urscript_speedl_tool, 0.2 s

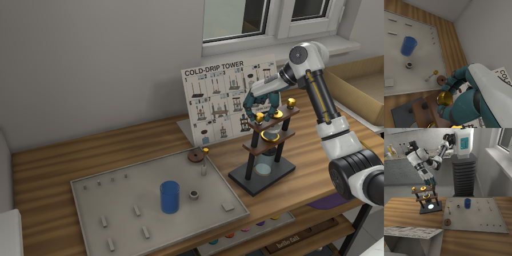R 219 549 807, 1 100 0, -98 1 22, 25, tips 15 27 125, 24 67 125, 7 66 125, -10 40 66, -21 39 60. Base. Camera 825, 2 60 80, 100 -4 0

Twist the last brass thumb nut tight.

speedl(in_tool([0.000, 0.002, -0.002, 0.00, -0.01, -0.99]), a=5)
rq_move(205)
set_thumb([0.001, 0.005, -0.002])
set_index([0.000, -0.011, 0.000])
set_middle([0.000, -0.008, 0.000])
set_ring([0.000, 0.000, 0.000])
set_little([0.000, 0.000, 0.000])
set_base([0.000, 0.000, 0.00])
